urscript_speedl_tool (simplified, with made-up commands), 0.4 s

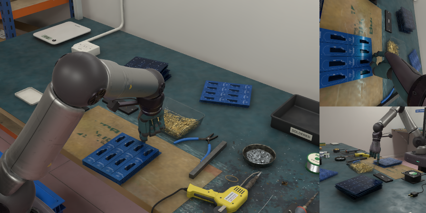R -26 787 1052, 21 94 -26, -22 31 93, 0, tips 33 78 94, 29 109 121, 5 40 64, -10 37 59, -22 38 54. Base. Camera 821, 0 53 85, 100 1 0

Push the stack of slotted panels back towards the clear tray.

speedl(in_tool([-0.006, -0.023, -0.051, -0.11, -0.12, -0.09]), a=5)
rq_move(255)
set_thumb([0.000, 0.000, 0.000])
set_index([-0.002, 0.003, 0.000])
set_middle([0.000, 0.000, 0.000])
set_ring([0.000, 0.000, 0.000])
set_little([0.000, 0.000, 0.000])
set_base([0.000, 0.000, 0.000])
